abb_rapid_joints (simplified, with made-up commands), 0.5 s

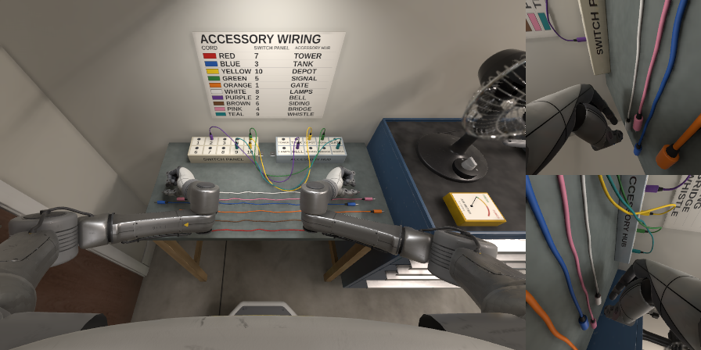R joints 26 34 -69 95 -22 -106 45, 549 -315 37, -2 -87 -50, 100 -3 0, 4, tips 16 36 134, 17 66 135, 7 47 80, -11 43 72. L joints 33 40 -79 99 -12 -107 54, 548 333 36, -2 86 -50, -100 -2 0, 4, tips 16 -36 134, 17 -65 135, 7 -47 80, -11 -44 72. Torso joints 854. Base. Head 0 54. Camera 128 0 703, 58 0 -81, 0 -100 0
T_ROB_R: MoveAbsJ [26.4,34.3,-68.8,95.3,-21.8,-105.8,44.9], v10, fine, tool0;
T_ROB_R: g_MoveTo 4.4;
T_ROB_R: Set_thumb [16.1,35.7,134.1];
T_ROB_R: Set_index [16.8,65.6,135.4];
T_ROB_R: Set_middle [6.7,47.0,80.5];
T_ROB_R: Set_ring [-10.7,43.3,71.6];
T_ROB_L: MoveAbsJ [33.0,40.4,-79.3,98.6,-12.3,-107.0,54.2], v10, fine, tool0;
T_ROB_L: g_MoveTo 4.3;
T_ROB_L: Set_thumb [16.1,-35.7,134.2];
T_ROB_L: Set_index [17.1,-65.4,135.2];
T_ROB_L: Set_middle [6.5,-47.0,80.2];
T_ROB_L: Set_ring [-10.7,-43.5,71.6];
Set_torso [854.5];
Set_base [0.0,0.0,0.0];
Set_head [0.1,54.3];

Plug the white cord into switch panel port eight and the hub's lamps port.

T_ROB_R: MoveAbsJ [25.6,33.2,-69.9,91.2,-22.7,-102.5,46.9], v60, fine, tool0;
T_ROB_R: g_MoveTo 4.8;
T_ROB_R: Set_thumb [16.0,35.5,134.6];
T_ROB_R: Set_index [16.9,65.6,135.8];
T_ROB_R: Set_middle [6.8,46.6,80.3];
T_ROB_R: Set_ring [-10.7,43.2,72.1];
T_ROB_L: MoveAbsJ [32.0,38.7,-80.0,94.3,-13.2,-104.5,55.8], v50, fine, tool0;
T_ROB_L: Set_thumb [16.0,-35.8,134.2];
T_ROB_L: Set_index [16.3,-66.1,135.4];
T_ROB_L: Set_middle [6.2,-47.1,80.1];
T_ROB_L: Set_ring [-10.7,-43.2,71.8];
Set_base [0.1,0.0,0.0];
Set_head [0.2,54.3];
